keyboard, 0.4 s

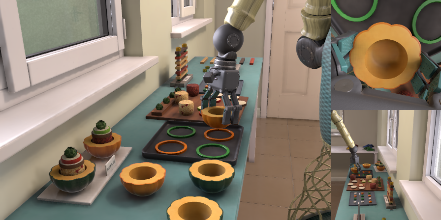R 147 362 993, -12 99 -7, -47 1 88, 100. Camera 431, -1 32 95, 100 4 0

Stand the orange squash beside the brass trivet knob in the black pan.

> d1 f30 w1 x4
